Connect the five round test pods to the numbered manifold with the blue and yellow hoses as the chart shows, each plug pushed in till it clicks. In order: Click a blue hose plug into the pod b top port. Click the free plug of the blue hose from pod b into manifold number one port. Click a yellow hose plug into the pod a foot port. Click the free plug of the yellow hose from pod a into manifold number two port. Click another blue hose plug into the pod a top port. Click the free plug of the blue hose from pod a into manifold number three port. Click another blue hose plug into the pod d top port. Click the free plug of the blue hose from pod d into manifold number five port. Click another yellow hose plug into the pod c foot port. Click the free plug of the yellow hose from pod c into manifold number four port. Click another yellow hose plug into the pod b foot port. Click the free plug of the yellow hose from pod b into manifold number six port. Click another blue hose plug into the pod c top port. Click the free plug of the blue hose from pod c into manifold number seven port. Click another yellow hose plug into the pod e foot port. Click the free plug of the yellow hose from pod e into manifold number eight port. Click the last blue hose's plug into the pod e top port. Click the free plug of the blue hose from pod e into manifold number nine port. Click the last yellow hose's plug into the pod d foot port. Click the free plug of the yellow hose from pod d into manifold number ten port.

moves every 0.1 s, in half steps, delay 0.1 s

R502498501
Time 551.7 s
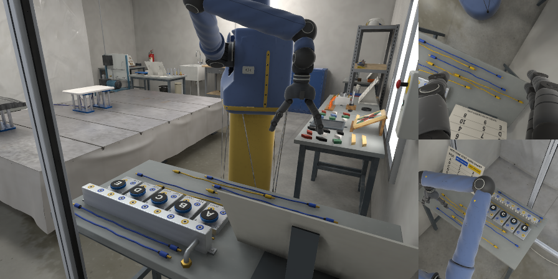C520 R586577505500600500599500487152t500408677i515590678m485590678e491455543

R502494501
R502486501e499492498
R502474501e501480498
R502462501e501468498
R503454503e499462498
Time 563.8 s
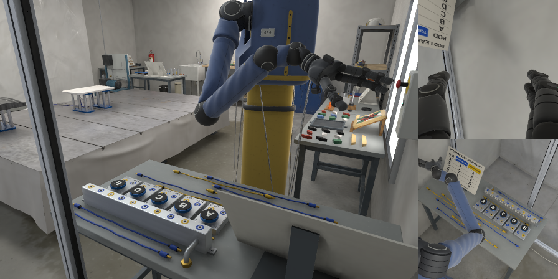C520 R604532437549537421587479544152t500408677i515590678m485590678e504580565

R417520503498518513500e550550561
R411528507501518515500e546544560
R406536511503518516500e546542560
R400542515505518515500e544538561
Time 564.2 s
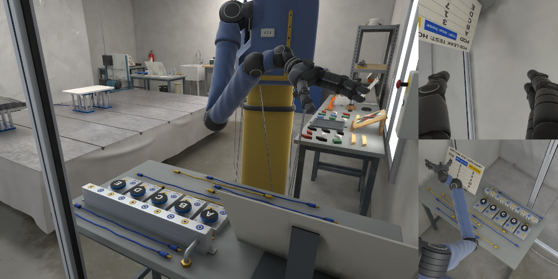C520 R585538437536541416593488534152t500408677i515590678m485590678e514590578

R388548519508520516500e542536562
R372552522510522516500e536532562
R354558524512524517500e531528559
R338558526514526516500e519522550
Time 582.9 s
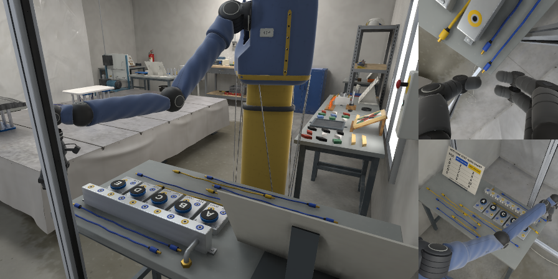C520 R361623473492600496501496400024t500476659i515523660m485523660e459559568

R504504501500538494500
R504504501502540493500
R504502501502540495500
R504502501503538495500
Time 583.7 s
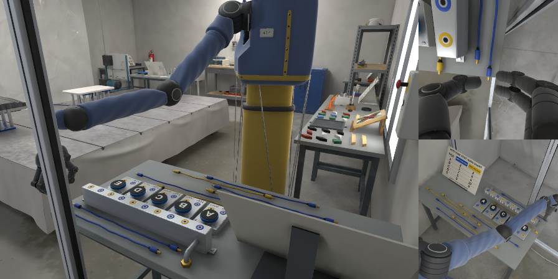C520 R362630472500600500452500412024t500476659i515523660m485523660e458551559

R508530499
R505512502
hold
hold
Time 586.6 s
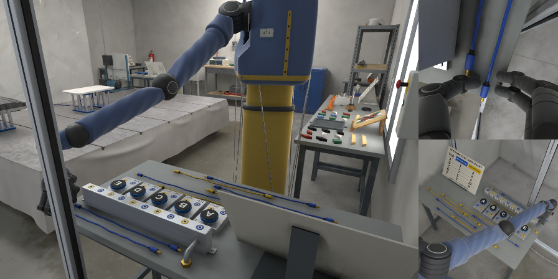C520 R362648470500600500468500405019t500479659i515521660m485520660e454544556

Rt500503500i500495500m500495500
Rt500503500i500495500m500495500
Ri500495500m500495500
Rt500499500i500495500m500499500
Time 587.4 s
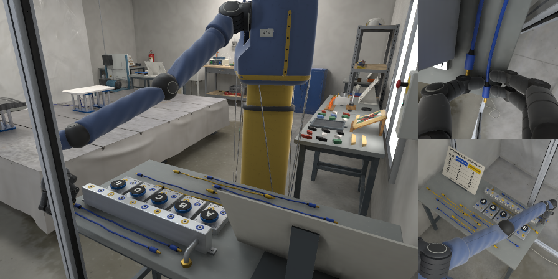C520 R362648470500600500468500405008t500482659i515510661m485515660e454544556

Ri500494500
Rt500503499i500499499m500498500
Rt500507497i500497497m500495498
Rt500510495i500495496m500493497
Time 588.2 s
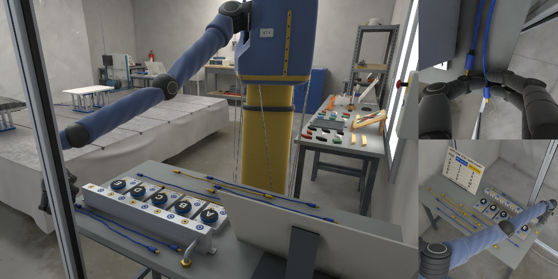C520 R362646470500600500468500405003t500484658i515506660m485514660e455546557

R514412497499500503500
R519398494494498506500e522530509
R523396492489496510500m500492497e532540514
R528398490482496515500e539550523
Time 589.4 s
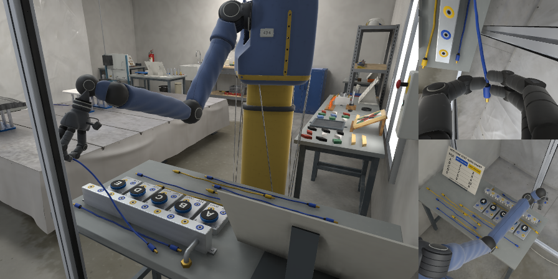C520 R382586460468587462485456412003t500484658i515506660m485514660e483579575

R556400472477496525500
R556400472477496525500
R556400472477496525500
R554396473477498525500e518510504
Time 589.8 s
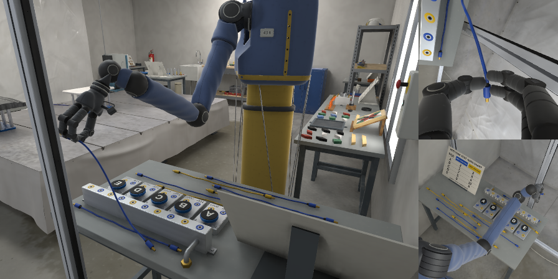C520 R393566454456573448497441420003t500484658i515506660m485514660e488583579

R554398473477498525500e512506504
R552398474479498524500e504502505
R551398476478498522500e493498504
R550396479478500522500e487496500
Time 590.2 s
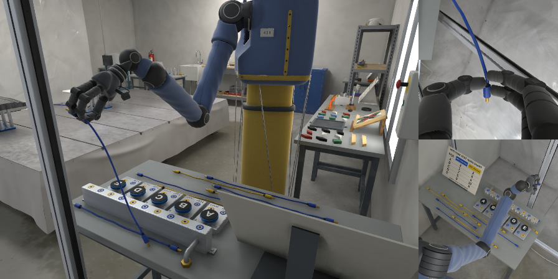C520 R403546448446556437509429430003t500484658i515506660m485514660e486584582

R549396481480500522500
R547392484479500520500
R545390489479498520500
R547394501480498517500e499492485
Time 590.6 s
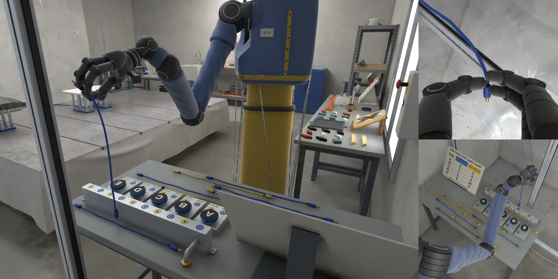C520 R413524444439538430519422441003t500484658i515506660m485514660e480581581

R559404518480500517500e511500490
R573424534480500515500
R588454548482500515500t500509496
R596480558483500512500
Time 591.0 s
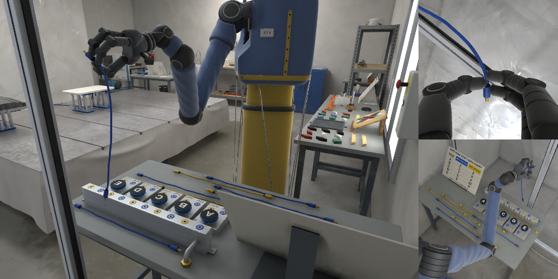C520 R425506448437521426529417452003t500485658i515506660m485513660e481582583

R600502563482500510500
R600514563482500508500
R598522560483498506500m500492496
R601526554483498506500
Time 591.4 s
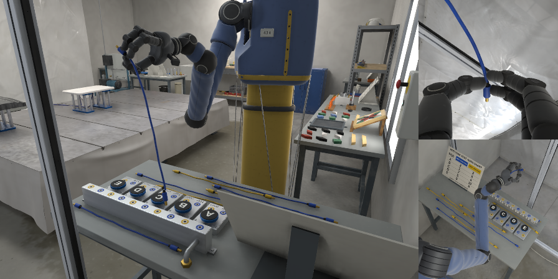C520 R445507461436507423535414463002t500485658i515506660m485514660e490592596

R605528549482498504500
R608528539484496501500
R611530528485496499500
R613530521485494499500
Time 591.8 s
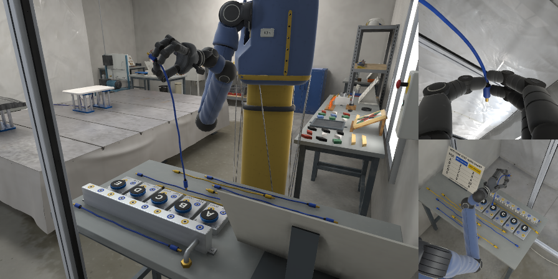C520 R466512470439498421537411474002t500485658i515506660m485514660e505600608

R615528514484494497500e556522546
R613526510485492494500e551516540
R616524505485492492500e556514534
R615526503487490492500e555512532
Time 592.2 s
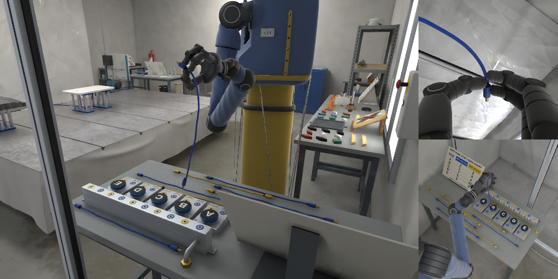C520 R489518473442491419534407485002t500485658i515506660m485514660e518604617

R614524499486490490500e553510526
R613524497487488487500
R613522496487488487500
R614522493489486485500
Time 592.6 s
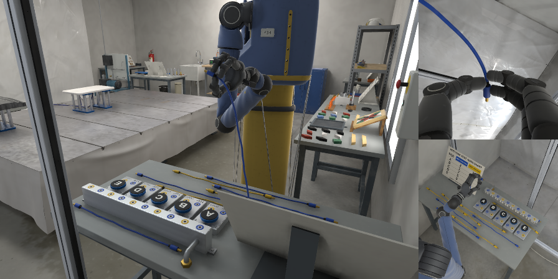C520 R512524472447488416527404497002t500485658i515506660m485514660e531606622

R613522491489486485500e542502513
R613522489488486483500
R612522487490484482500
R609520486490484482500
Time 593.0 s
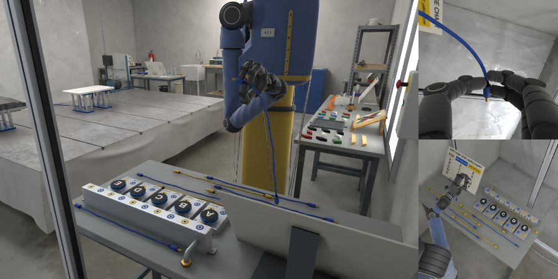C520 R536529470454487412515401507002t500485658i515506660m485514660e542606624

R603520486490486482500
R593518487492486484500e530498502
R573512492494488487500e516498499
R553508495495492491500
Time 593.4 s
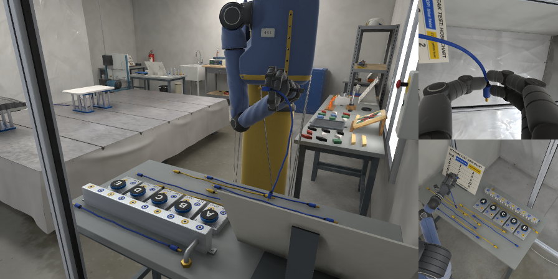C520 R556533467461487409502401513002t500485658i515506660m485514660e550605625

R539506495496494493500
R527508497498494494500
R509520501
R492538509
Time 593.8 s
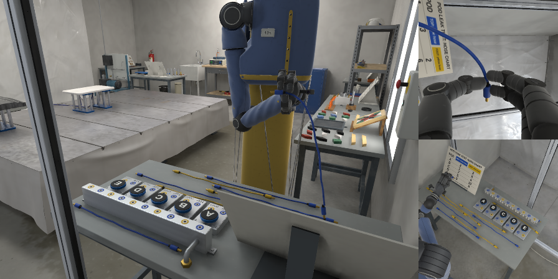C520 R563535466464487408496401516002t500485658i515506660m485514660e551605627

R475562515499500496500
R463582521494500489500
R455586524490500478500e455506555
R450584526488502470500e464504555
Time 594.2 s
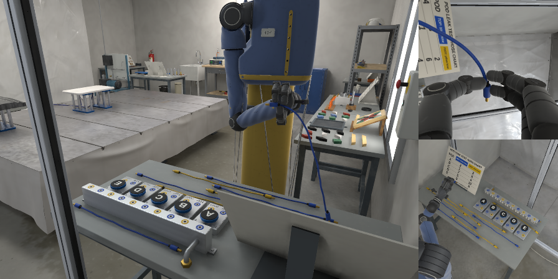C520 R557550469463486408491402518002t500485658i515506660m485514660e542607637

R443580526486502465500e474502553
R438580528488502464500e474502555
R436576530488502464500e476500555
R433574531488504464500e478498552
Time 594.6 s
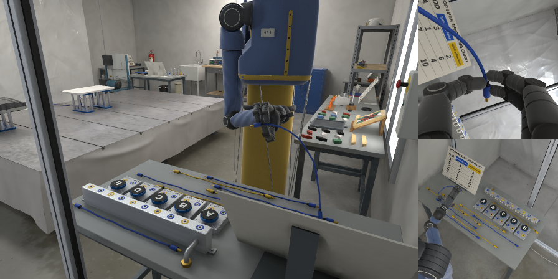C520 R544567474459488410467409527002t500485658i515506660m485514660e536607648

R433574531488504464500
R434574531488502464500
R439574531490502463500
R446564529491502467500
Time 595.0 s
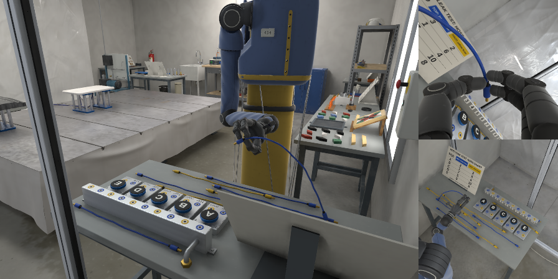C520 R529583480455492411445424535002t500485658i515506660m485514660e532606659

R470536519495502480500
hold
R503498501500500500500
R504496499500500500500
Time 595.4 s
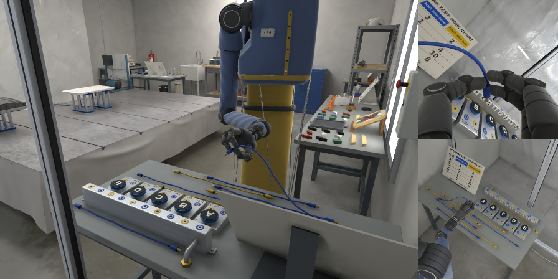C520 R524590483453495412437432537002t500485658i515506660m485514660e532606662

hold
R501496502
R485518511496500489500
R462546524492500475500e478494529
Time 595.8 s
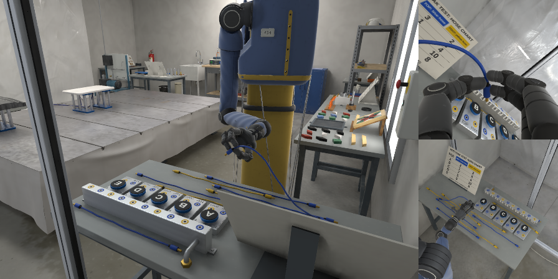C520 R523590483453495412436433538002t500485658i515506660m485514660e532606663

R446564529490500465500
R444568528490498463500
R445568519490498463500
R443564507490498463500
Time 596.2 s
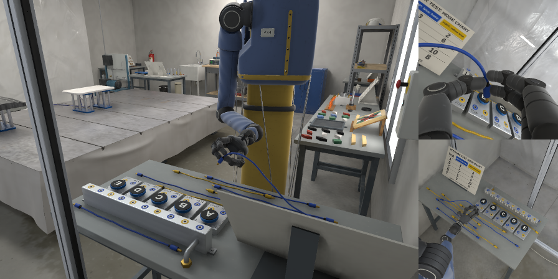C520 R512604488453500411422453541002t500485658i515506660m485514660e527604670

R442558492490498463500
R442554478490498463500
R445546462492496463500e466504474
R450538452492496463500e466504463
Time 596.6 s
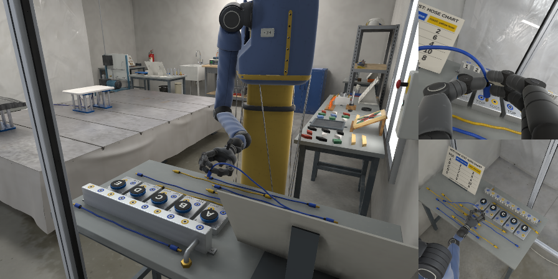C520 R500617484455506411412479543002t500485658i515506660m485514660e522604668

R454528446493498468500e472504455
R460522444496498476500e479504450
R469514453497498486500
R483508470
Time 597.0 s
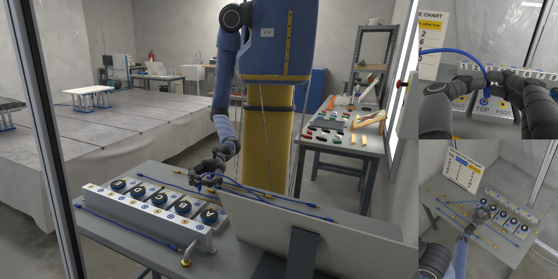C520 R490623473459510409409499541002t500485658i515506660m485514660e518605659

R493500485
hold
hold
hold
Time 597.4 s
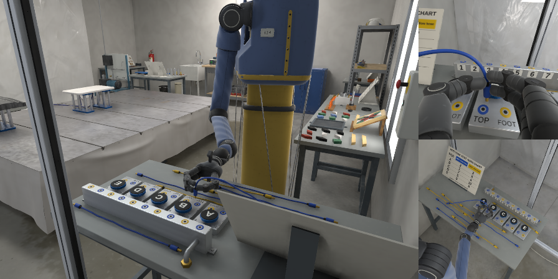C520 R488624470459510409409500541002t500485658i515506660m485514660e517606657

hold
hold
R504498501
R504500499
hold
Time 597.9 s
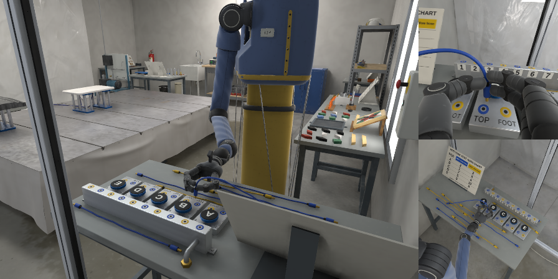C520 R489625469459511409409500541002t500485658i515506660m485514660e517606657

hold
hold
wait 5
R506504504499500496500
R510510509498500494500
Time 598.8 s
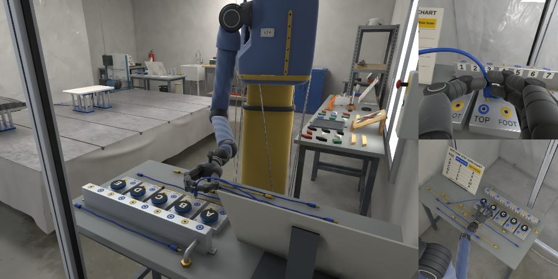C520 R489625469459511409409501541002t500485658i515506660m485514660e517606657

R512514511496502493500
R510514509496502495500
R506512504
R502508499
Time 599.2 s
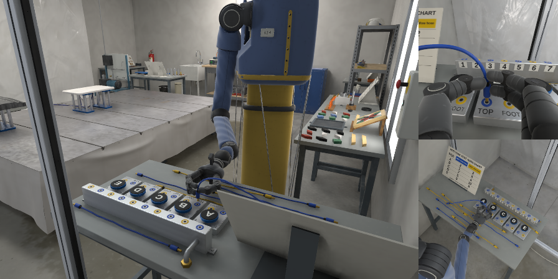C520 R490629471459511409409505542002t500485658i515506660m485514660e520606658

R501504496
R501504496
R499504496
R499506498
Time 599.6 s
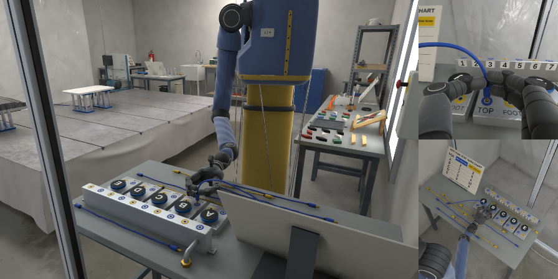C520 R490630470459510409409505542002t500485658i515506660m485514660e520606656

R502506499
R503506501
R503502501
hold
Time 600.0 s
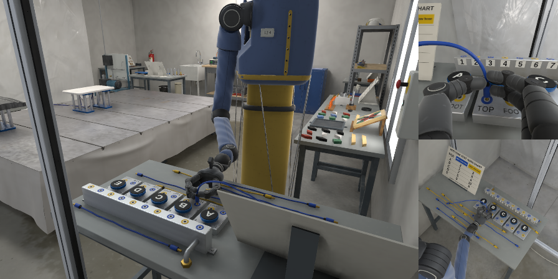C520 R490632470459510409409505542002t500485658i515506660m485514660e520606656

hold
R503504503
R503510503
R503514501
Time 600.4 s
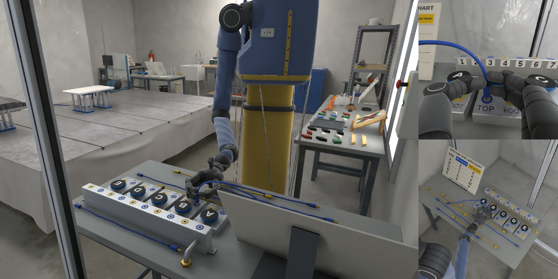C520 R490632470459510409409505542002t500485658i515506660m485514660e520606656

R502514499
R503514501
R504516505
R504520505e492500501
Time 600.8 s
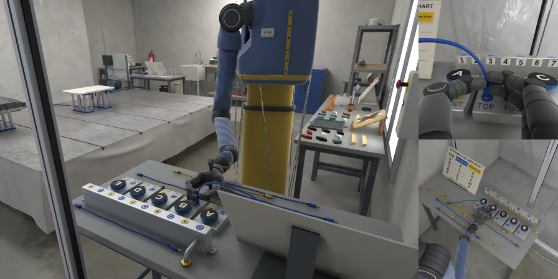C520 R490633470459510409409505542002t500485658i515506660m485514660e521606655

R501522502e491500499
R500516500
hold
R503506501
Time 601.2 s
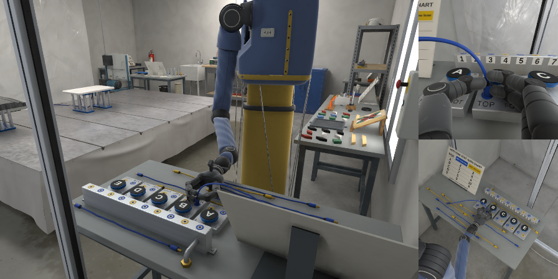C520 R490635470459510409409506542002t500485658i515506660m485514660e520606655

R501498502
R501494502500500500500
hold
R503498501
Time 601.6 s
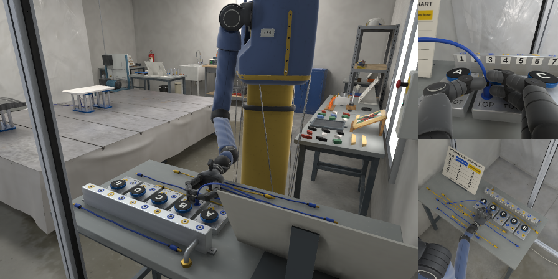C520 R490634470459511409409506542002t500485658i515506660m485513660e520606656

R503500501
hold
hold
R503500501t500507496i500495497m500494497
Rt500501498i500503498m500500498
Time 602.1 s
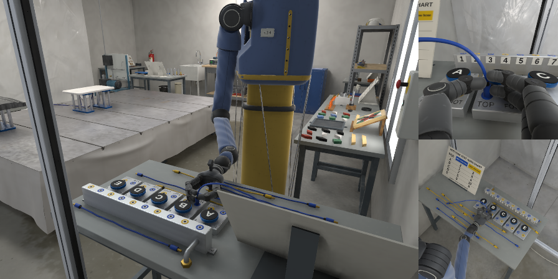C520 R490634470459511409409506542002t500485658i515506660m485514660e520606655

Rt500493500i500513500m500507500
Rt500491501i500516500m500509500
R503498503t500491501i500514500m500509500
Ri500507500m500504500
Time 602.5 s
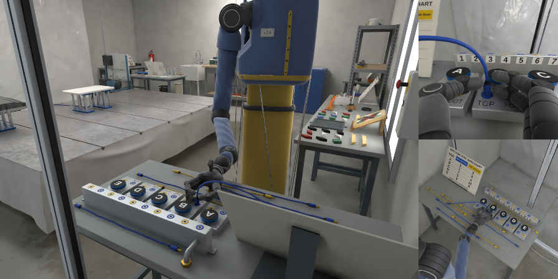C520 R490635470459511409409506542021t500477659i515520660m485522660e520606655

Rt500498500
hold
Rt500501500
hold
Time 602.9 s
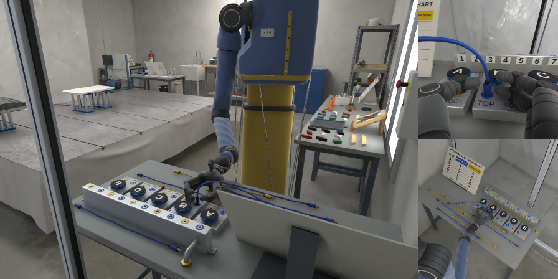C520 R490635470459511409409506542024t500476659i515522660m485523660e520606656

R503498503
R504498505
R507494515
R513490525
R526482540501498497500
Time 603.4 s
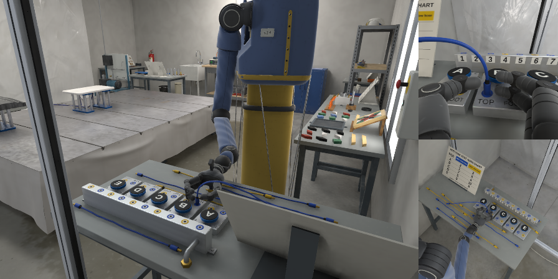C520 R491634472459511409409506542024t500476659i515522660m485523660e521606658

R540474554503496490500
R548464553506494481500e500490563
R548462541510490473500
R548460524512488468500
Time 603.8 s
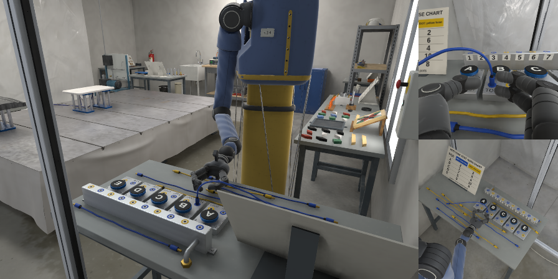C520 R500628482465520408409515538024t500476659i515522660m485523660e521604670

R549460515514490466500
R553460507516490465500
R560462503516490465500
R563470498516492467500
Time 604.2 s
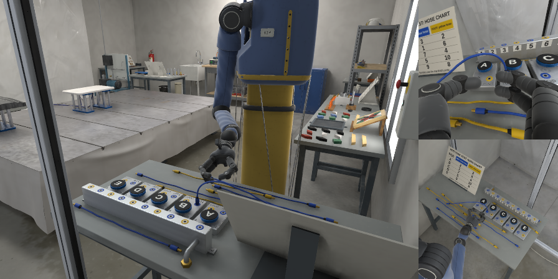C520 R511621484478537410412534535024t500476659i515522660m485523660e522604673

R566476495518494466500e508506474
R570480489520496466500e514508461
R573480486523498467500e528510452
R577482484523502469500e544512443
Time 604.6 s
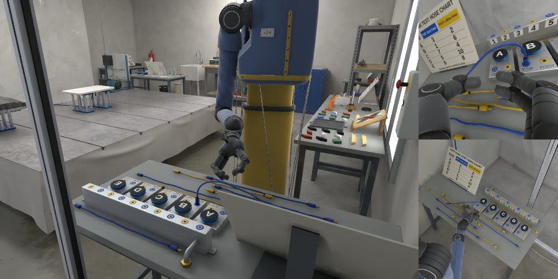C520 R525618483491553416421548538024t500476659i515522660m485523660e528605666

R579478484526506472500e557510432
R580480479527508474500e559510419
R578478474528510478500e538508400
R570480470530512481500e493506386
